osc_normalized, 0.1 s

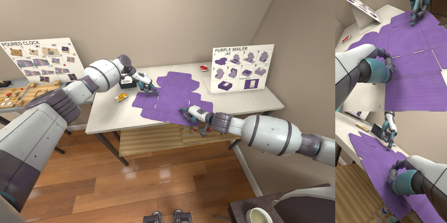R 575 -175 840, 26 16 -95, 84 45 30, 0, tips 44 96 117, 41 135 150, 7 50 81. L 803 101 862, -14 0 -99, -5 100 0, 0, tips 45 -96 117, 40 -137 149, 8 -50 80. Base. Head -4 53. Camera 136 -6 1511, 60 -4 -80, -7 -100 0

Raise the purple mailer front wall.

[0.003, 0.001, 0.012, 0.000, 0.000, 0.000, 1.00, 0.000, 0.000, 0.000, -0.004, 0.006, -0.005, 0.000, 0.000, 0.000, -0.022, 0.025, 0.044, 0.000, -0.014, 0.083, 1.00, 0.000, 0.000, 0.000, 0.000, 0.006, -0.002, 0.000, 0.000, 0.000, 0.000, 0.000, 0.000, 0.000, 0.000]
